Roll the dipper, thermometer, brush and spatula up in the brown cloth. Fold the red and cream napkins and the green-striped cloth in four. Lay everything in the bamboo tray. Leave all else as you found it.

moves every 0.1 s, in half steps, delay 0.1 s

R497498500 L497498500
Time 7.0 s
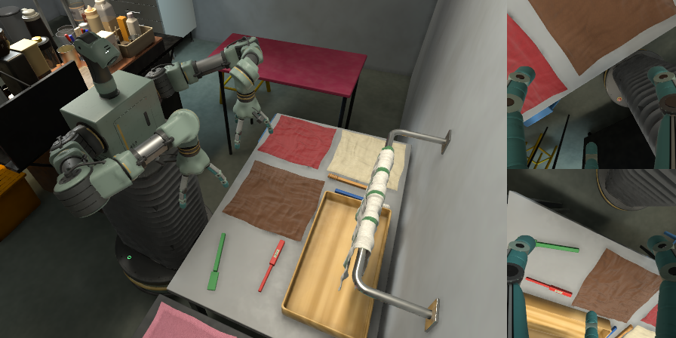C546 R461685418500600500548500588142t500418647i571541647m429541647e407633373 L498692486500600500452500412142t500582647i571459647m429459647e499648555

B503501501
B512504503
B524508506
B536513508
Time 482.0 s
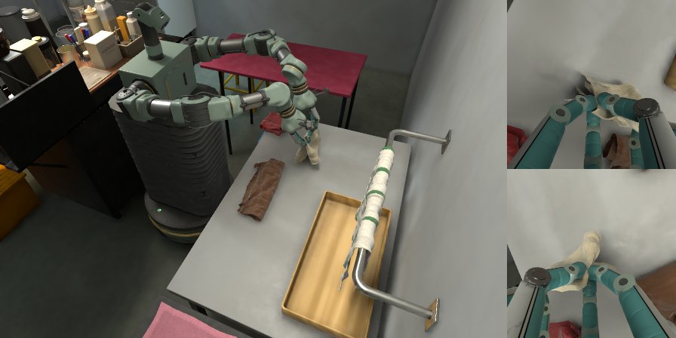C546 R551710489542591495410541486004t500484645i502499646m488504646e459652468 L562710513532591472550459424004t500517645i503502647m491498647e518660596

R496498502497500494500 L496498502497500494500
R494498500494500489500 L496498502494500489500
R493496499493500485500 L494496500494500486500
R493496499491500480500 L493496502491500480500
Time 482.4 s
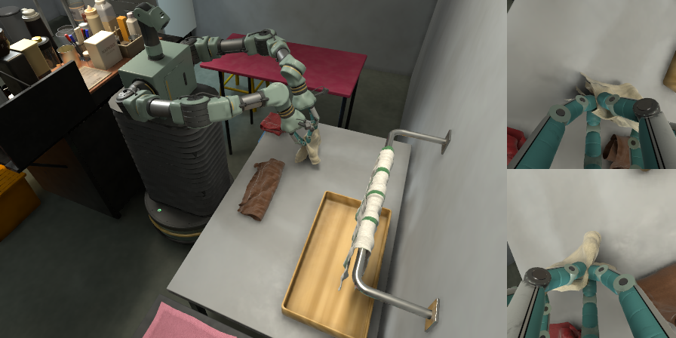C546 R551710489544589493411543485004t500484645i502499646m488504646e458652467 L561710513534589471549457424004t500517645i503502647m491498647e518660597

R492496500489502476500 L492498500489502476500
R492496500488502475500 L492498500488502475500
R492498500488502472500 L492498500488502472500
R492498500488500472500 L492496500488500472500
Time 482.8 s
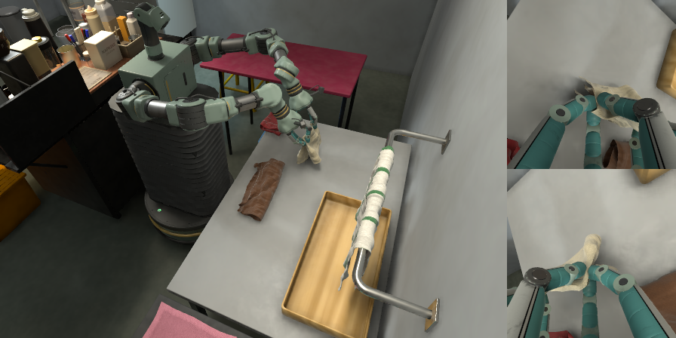C546 R550709489555583488417552483004t500484645i502499646m488504646e455651463 L561709513545583467543447426004t500517645i503502647m491498647e520661601

R492498500488500472500 L490498502488500472500
R492496500489500476500 L492498500489500476500m517507491
R492496500490500479500 L493498502490502479500
R493496502493500485500 L494496500491502483500
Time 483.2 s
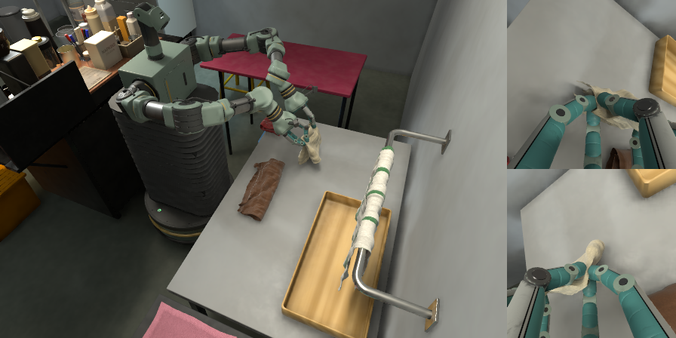C546 R549709488566573483425563480004t500484645i502499647m488504646e453651460 L560709512556573462534437430004t500517645i503502647m491498647e520663605

R494498503495500487500 L494498500493502487500
R496498502497500492500
hold
hold
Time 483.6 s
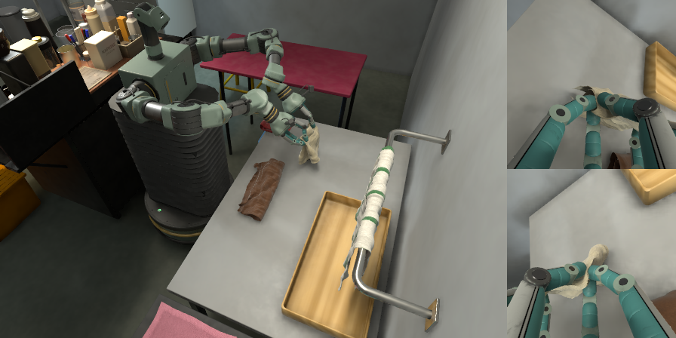C546 R549709488572567481430568478004t500484645i502499647m488504646e452652459 L560709512562567458528432433004t500517645i503502647m491498647e521664607

hold
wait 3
R499498501 L499496504
hold
hold
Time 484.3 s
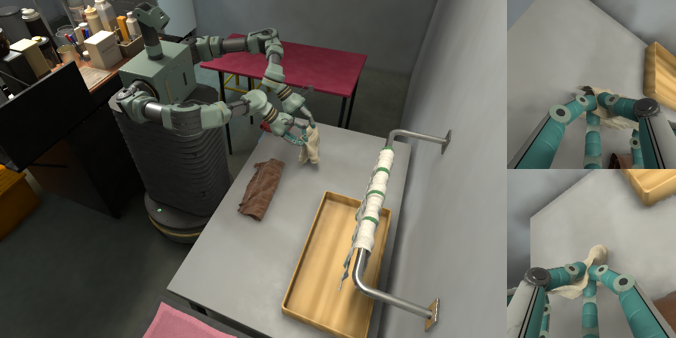C546 R549709488572566480431569477004t500484645i502499647m488504646e452652458 L560709512562566458528431433004t500517645i503502647m491498647e521664607

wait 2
R493498504 L493498504
R489500509 L487500507
R479502513 L481502512
R474504516 L474506516
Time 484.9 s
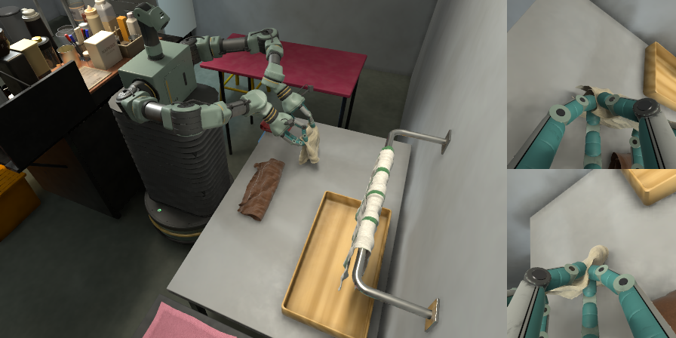C546 R549709489572566480431569477004t500484645i502499647m488504646e452652459 L559709513562566458528432433004t500517645i503502647m491498647e521664608

R465508519 L465510519501500501500
R459514519500500503500 L459514519
R457518520502500504500 L457518520502500504500
R457522520502500507500 L457520520503500506500
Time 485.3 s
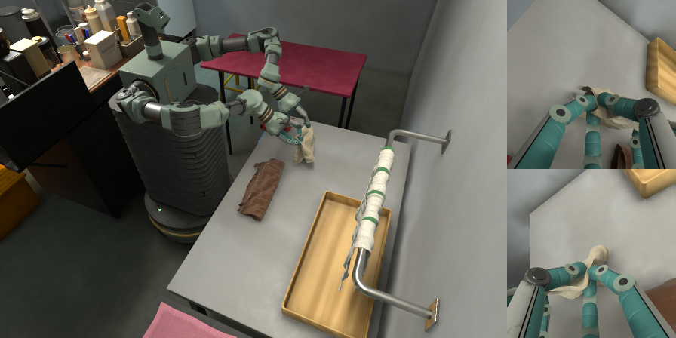C546 R544711491572566480431569477004t500484645i502499647m488504646e451652458 L555711515561567458528432432004t500517645i503502647m491498647e521664610

R457524520503500508500e499500499 L457524520504500510500
R459526519504500510500 L458526521504500510500
R464524518506500511500 L464526518504500510500
R469522515504500510500 L468524516506500508500
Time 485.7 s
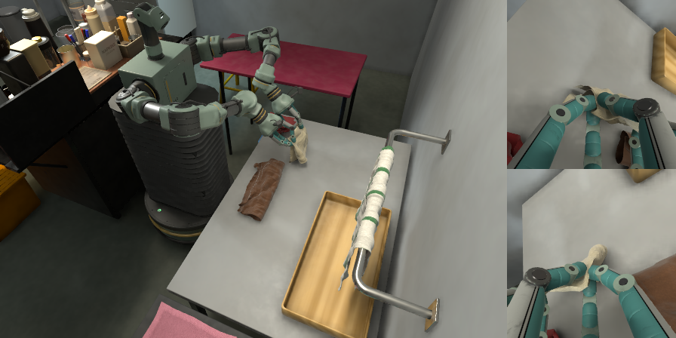C546 R537715494569570481428566478004t500484645i502499647m488504646e450652457 L548715518559570459531434431004t500517645i503502647m491498647e521665612

R475518512503500508500 L476518511504500507500
R480514509503500506500 L482512508503500506500
L487506505
hold
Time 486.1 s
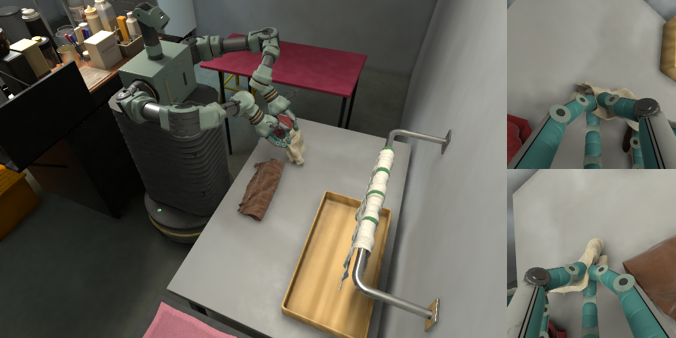C546 R533719496566573483425563480004t500484645i502499647m488504646e450652457 L544719520556573461533437430004t500517645i503502647m491498647e521666613

R496498502
hold
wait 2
R494498503 L494498503
R487498505 L489498506
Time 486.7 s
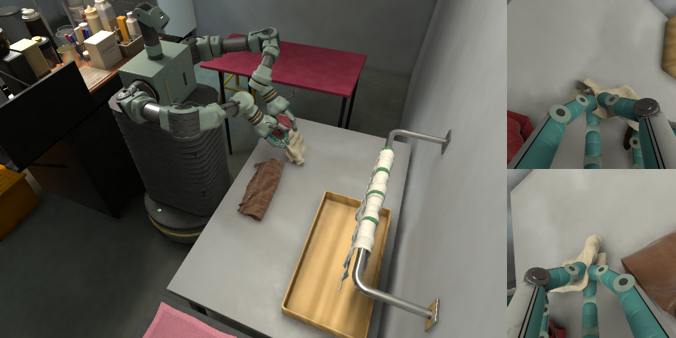C546 R532719497565574483425563480004t500484645i502499647m488504646e450653456 L543719521555574461534438430004t500517645i503502647m491498647e521666613

R480498509 L480498509
R472498512 L472496512
R464498515 L464498515
R458498518 L458498518
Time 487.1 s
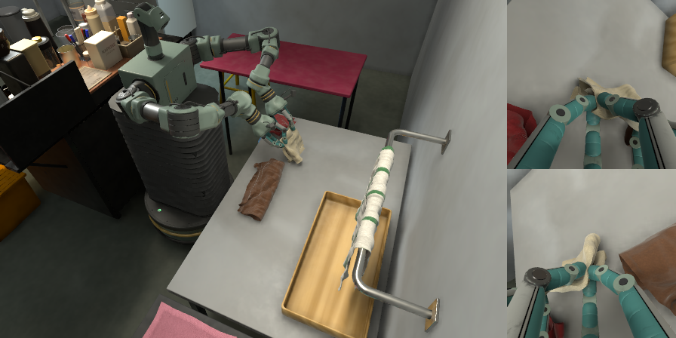C546 R529719498566574483425563480004t500484645i502499647m488504646e449652456 L540719522555574461534437430004t500517645i503502647m491498647e521666613

R455498518 L457500520
R454500520 L455500518501500501500
R454504520502500504500 L454504520502500504500
R455510521502500507500 L455508518503500506500
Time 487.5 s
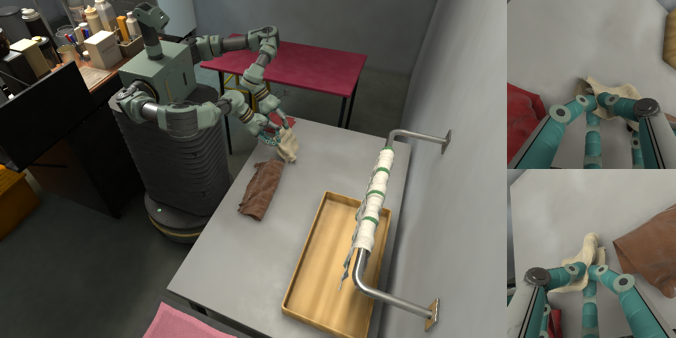C546 R523719501566574483425563480004t500484645i502499647m488504646e448651455 L534719525555574461534438430004t500517645i503502647m491498647e521665614

R457514520503500508500e501498501 L457512520504500507500
R457516520503500508500 L457516520504500507500
R458518518504500510500 L457518520504500510500
R457520520506500511500 L458520518504500510500
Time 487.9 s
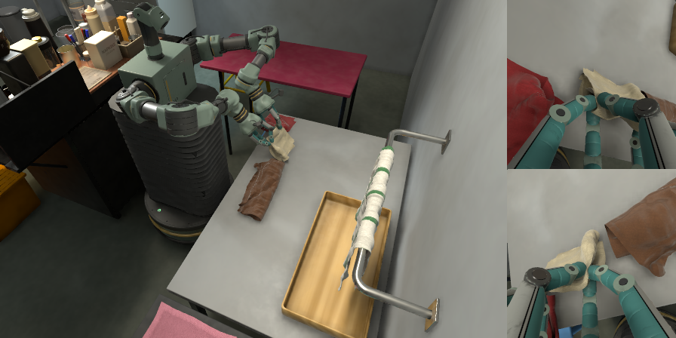C546 R516722504562577485422560481004t500484645i502499647m488504646e448650456 L527722528552577462536440428003t500517645i503502647m491498647e521664614

R458522518506500511500 L459520517505500513500
R459522517506500514500 L459522517507500513500
R459522517506500514500 L459522517506500514500e500504497
R459522517506500514500 L459522517506500514500e500504497
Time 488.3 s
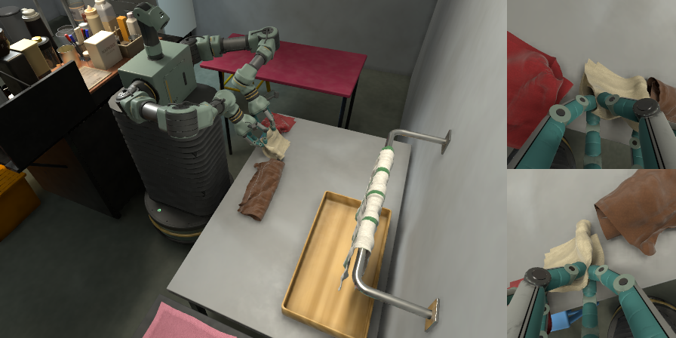C546 R509726507557581487418555483004t500484645i502499647m488504646e448652455 L521726531547581465540445427003t500517645i503502647m491498647e522666614

R461522518506500514500 L461520518506500514500e501508501
R462522517507500515500 L461520518507500515500
R465520516507500515500 L465516516507500515500
R469518515506500514500 L469514515507500515500
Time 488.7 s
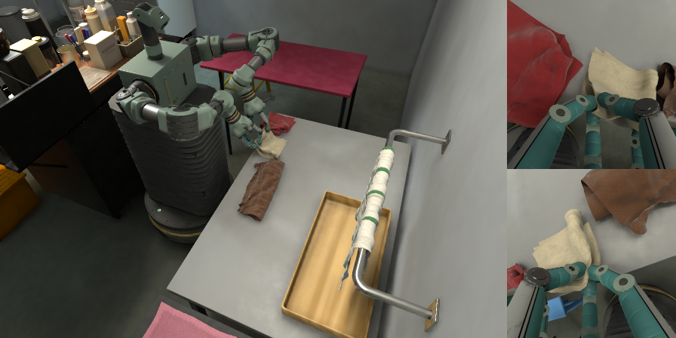C546 R503730509550586490414549485004t500484645i502499647m488504646e449653455 L514729533540586468544451425003t500517645i503502647m491498647e522667614

R476514511504500510500 L475510512506500511500
R483510509503500508500 L480506509503500508500
R489504506 L487502505502500504500
hold
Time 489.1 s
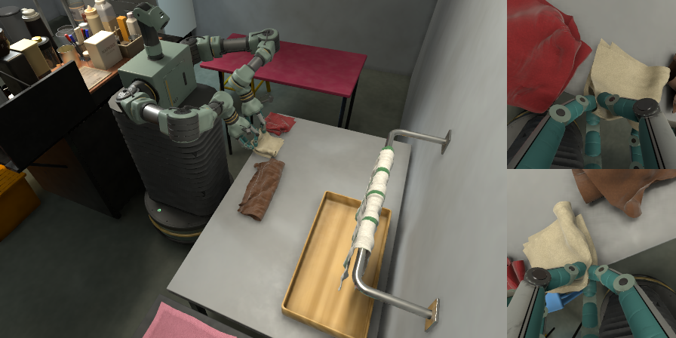C546 R499733511545589492411544486004t500484645i502499647m488504646e449655454 L510732535535589470547456423003t500517645i503502647m491498647e522668614

R496498502
hold
L499498501
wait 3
Lt500493497i485505491m515506492
Lt500494498i486504492m513505493
Rt500508497i487494491m514495493 Lt500495498i488503493m512504494
Rt500505499i496499496m508498496 Lt500495499i496499496m506501496
Rt500503500i506505499m502502499 Lt500496501i506493499m499497499
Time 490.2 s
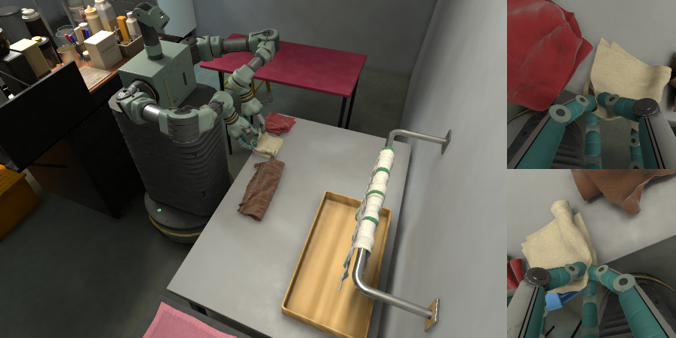C546 R499733511544589493411543486004t500484645i502500647m488504646e449655454 L510732535534589470547456423004t500517646i503502647m491497647e522668614

Rt500502501i510507500m500503500 Lt500497501i509492500m497496500
Ri509507500 Li509492500m495497500
Rm498501501 Lm497498500
Rt500497501i505504501m496502501 Lt500503500i505497500m496498500
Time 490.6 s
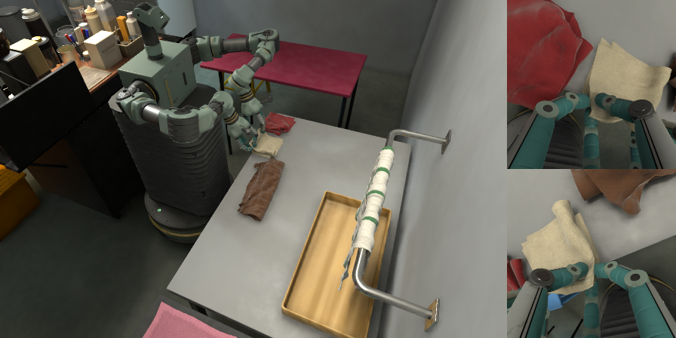C546 R499733511544589493411543486010t500487646i511506646m489507646e449655454 L510732535534589470547456423010t500514647i511494646m489493647e522668614

Rt500497500i503502500
Ri502501500 Li501499500
hold
Rt500496500i503501500m497501500 Lt500503500i502499500m497499500
R497498500t500497500
Rm498501500
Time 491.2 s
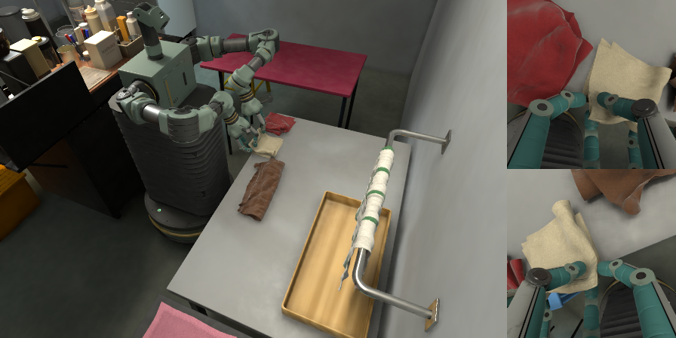C546 R499733511544589493411543486018t500483647i515509646m485509647e449655454 L510732535534589470547456423018t500517647i514491646m486491647e522668614

Rt500499500 L499496501
Rt500497500i503502500m497502500 Lt500503500i503498500m497498500
Li503498500
hold
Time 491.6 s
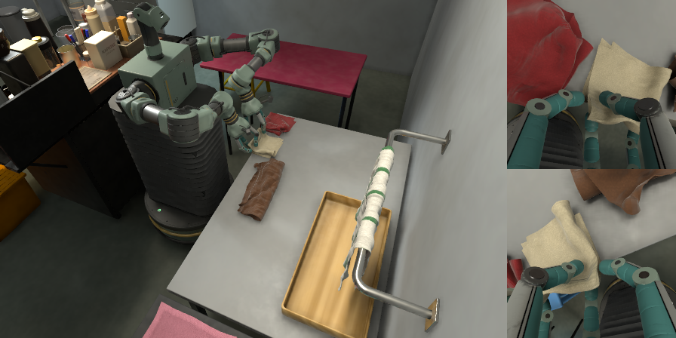C546 R499733511544589493411543486025t500479647i518510646m482510647e449655454 L510732535534589470547456423024t500520647i517490646m482490647e522668614

hold
Rt500496500i503502500m497502500 Lt500503500i503498500m497498500
Lt500503500
R499498499t500497500 L497496503
hold
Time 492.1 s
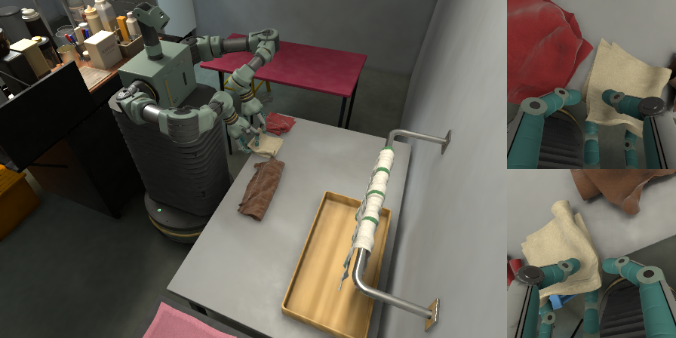C546 R499733511544589493411543486034t500475647i521512646m479512647e449655454 L510732535534589470547456423032t500524647i521488646m479488647e522668614

Rt500497500i503502500m497502500 Lt500503500i503498500m497499500
R497498500
Lm498499500
hold
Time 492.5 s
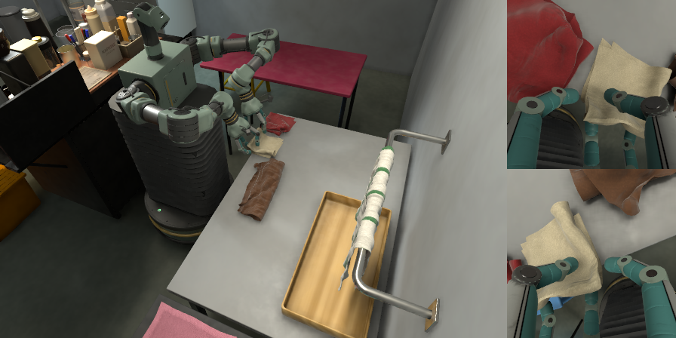C546 R499733511544589493411543486039t500472647i524514646m476514647e449655454 L510731536534589470547456423038t500527647i523486646m476487647e522668614

R496496502t500497500i503502500m497502500 L499496501t500503500i503499500m497498500
Lt500503500i503499500
R494496500t500495500i504502500m496502500 L497494503t500505500i505498500m495497500
R491496497 L496494504t500504500m497498500
R480492489t500496500i504502500m496502500 L493490516t500505500i504497500m496498500
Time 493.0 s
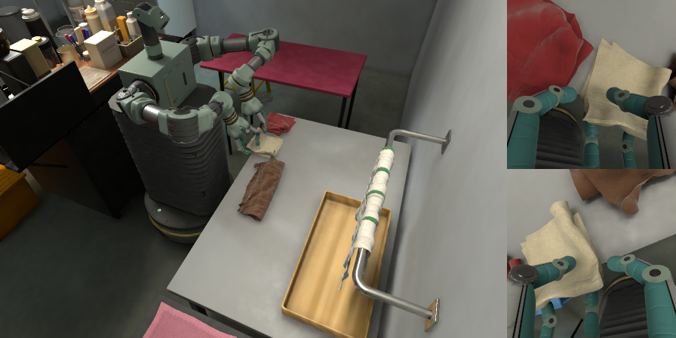C546 R498733511544589493411543486046t500469647i527516646m473516647e449655454 L510731536534589470547456423045t500530647i526485646m473485647e522668615

R464486480t500497500 L487486531
R455480474t500497500i503502500m497502500e461484471 L486478544t500503500i503498500m497498500
R461472474e458478471 L490472546
R471464478t500498500i502501500m498501500e461474477 L495464540t500502500i502499500m498499500
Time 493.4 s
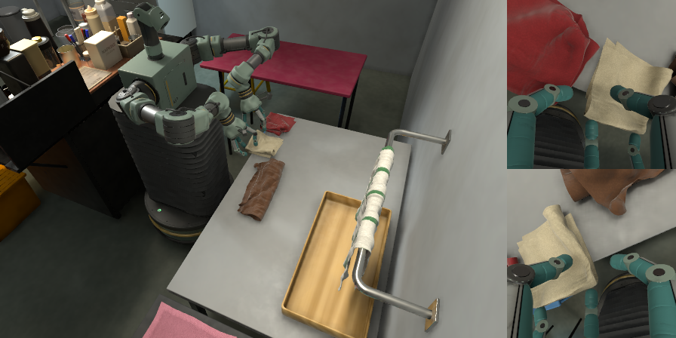C546 R494732508545589493411543486055t500464647i531518646m469518647e445654451 L509730540534589470547456423054t500535647i530482646m470483647e522667618

R481454482e464474480 L501456531
R487450485e467470485 L502452524
R491448489e471470489 L503452517
R493452493e477470495 L503456511t500501500m499499500
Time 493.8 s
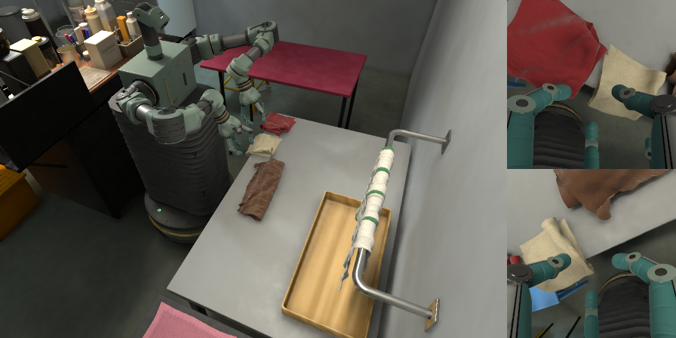C546 R491725505545589493411543486059t500463647i532519646m468519647e439650448 L508724545534589470547456423058t500537647i532481647m468482647e521663624

R497458497e483476498 L502462507i501500500
R497470500e489484497 L502472504
Re494494497
R497492500 L499492501
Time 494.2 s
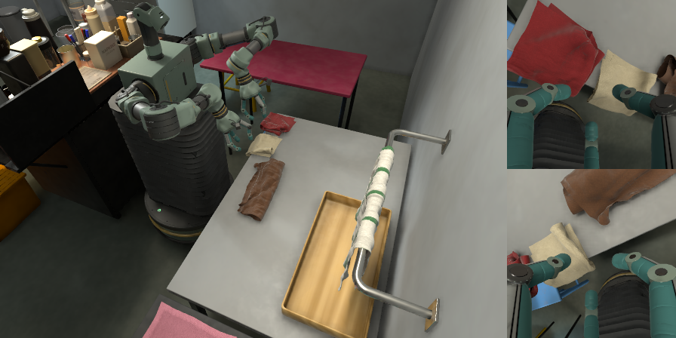C546 R490719504545589493411543486059t500463647i532519646m468519647e436645448 L509718547534589470547456423059t500538647i533481647m467481647e520659626

hold
hold
hold
R504488496504498498500 L506488500499500501500
R510476490507498498500 L514478500496502504500
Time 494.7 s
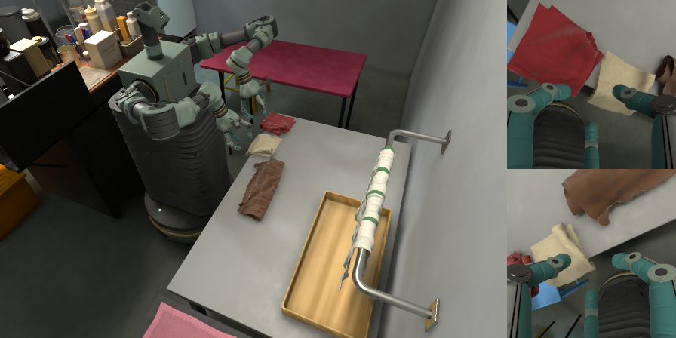C546 R490718504544589493411543486059t500463647i532519646m468519647e435645447 L509717547534589471547456423060t500538647i533481647m467481647e520658627

R518460478513496498500 L531462499492504509500
R525446471516494498500 L541450500488508510500
R533434462521490498500 L555436500483510515500
R541426456525490497500 L564430500481510517500
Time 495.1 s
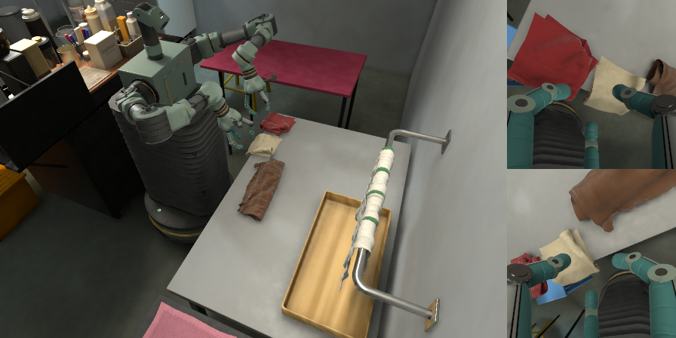C546 R493712500545589500411545487059t500463647i532519646m468519647e430645444 L514711546530589466547455424060t500538647i533481647m467481647e519658632

R543430452530492495500 L568432498478508520500
R544438451531496494500 L569442500475504520500
R543450452534502493500e464530474 L566452500472496523500
R543458455537510493500e471530478 L564460503471488525500
